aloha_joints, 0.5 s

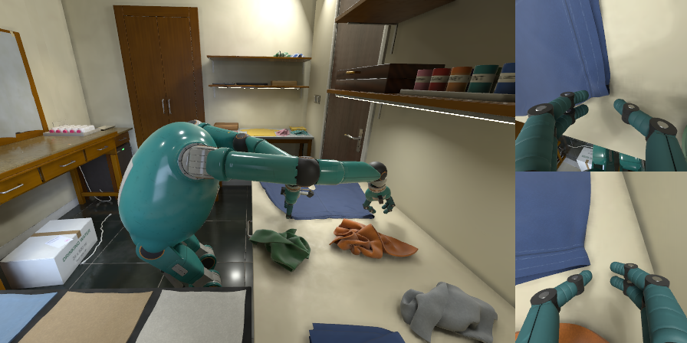R joints 103 61 -82 47 -71 51 -148, 765 -347 859, 48 20 -85, 80 -49 34, 25, tips 0 -21 145, 12 21 147, -12 20 147. L joints 130 -23 -91 24 98 -100 135, 410 -220 846, 11 36 -92, -44 -82 -37, 35, tips 0 27 145, 12 -26 146, -12 -26 146. Torso joints 396. Base. Camera 3 -987 1347, 31 88 -36, 95 -32 1
[2.272, -0.409, -1.592, 0.420, 1.710, -1.745, 2.352, 0.28, 0.000, 0.027, 0.145, 0.012, -0.026, 0.146, -0.012, -0.026, 0.146, 1.790, 1.060, -1.439, 0.825, -1.239, 0.891, -2.590, 0.20, 0.000, -0.021, 0.145, 0.012, 0.021, 0.147, -0.012, 0.020, 0.147, 0.396, 0.000, 0.000, 0.000]

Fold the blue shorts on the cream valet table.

[2.273, -0.414, -1.593, 0.411, 1.706, -1.747, 2.349, 0.28, 0.000, 0.027, 0.145, 0.012, -0.025, 0.146, -0.012, -0.026, 0.146, 1.792, 1.071, -1.434, 0.825, -1.234, 0.901, -2.601, 0.20, 0.000, -0.022, 0.145, 0.012, 0.021, 0.147, -0.012, 0.021, 0.146, 0.396, 0.000, 0.000, 0.000]
